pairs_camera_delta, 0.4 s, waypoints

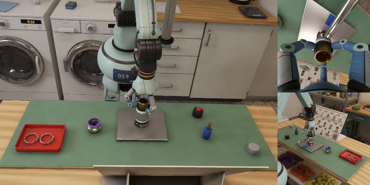R 18 56 987, -6 78 62, 100 5 3, 47, tips 0 -32 134, 27 15 133, -27 15 133. Base. Camera 764, 5 -79 -62

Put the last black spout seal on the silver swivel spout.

position x=-1 y=+4 z=+3 rotation rx=+0.1 ry=-0.2 rz=-0.1 grip=-15 thumb thumb_x=+0 thumb_y=+4 thumb_z=-2 index index_x=-5 index_y=-2 index_z=-2 middle middle_x=+4 middle_y=-3 middle_z=-2 | base forward=+0 left=+0 turn_left=+0.0
